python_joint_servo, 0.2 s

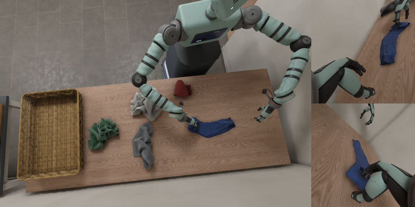R joints 57 61 -58 93 93 -40 -2, 570 -182 28, 10 12 -99, 64 75 15, 46, tips 12 10 104, 18 69 105, 3 69 105. L joints 84 66 -74 87 104 -55 21, 618 214 141, -1 0 -100, -82 57 0, 45, tips 12 -10 105, 18 -68 105, 3 -68 105. Torso joints 213. Base. Camera 620 -420 1186, -19 3 -98, 22 98 -1
right.servo_j([1.002, 1.063, -1.016, 1.625, 1.628, -0.704, -0.035])
right.gripper.move(0.046)
right.move_thumb(0.012, 0.010, 0.104)
right.move_index(0.018, 0.069, 0.105)
right.move_middle(0.003, 0.069, 0.105)
left.servo_j([1.466, 1.149, -1.284, 1.524, 1.815, -0.957, 0.361])
left.gripper.move(0.045)
left.move_thumb(0.012, -0.010, 0.105)
left.move_index(0.018, -0.068, 0.105)
left.move_middle(0.003, -0.068, 0.105)
torso.move(0.213)
base.move(0.000, 0.000, 0.000)

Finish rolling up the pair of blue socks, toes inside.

right.servo_j([1.007, 1.038, -1.021, 1.599, 1.622, -0.703, -0.040])
right.gripper.move(0.050)
right.move_thumb(0.012, 0.007, 0.104)
right.move_index(0.018, 0.072, 0.105)
right.move_middle(0.003, 0.072, 0.105)
